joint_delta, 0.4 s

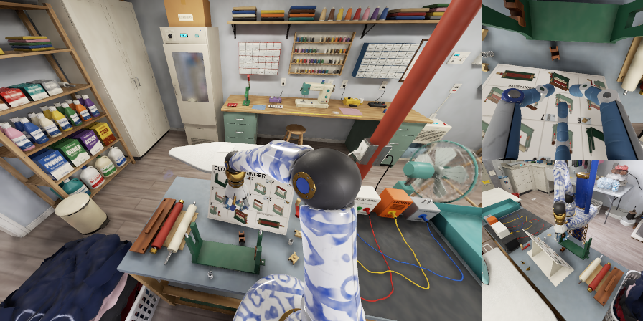R joints -16 24 21 104 -10 54 -21, 436 240 1028, 0 0 -100, 47 88 0, 27, tips 0 -23 144, 18 10 144, -18 11 144. Torso joints 590. Base. Camera 25 163 1625, 77 11 -63, 14 -99 0

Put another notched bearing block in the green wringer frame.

R578552592550406430074513t500495502i506504503m494503503
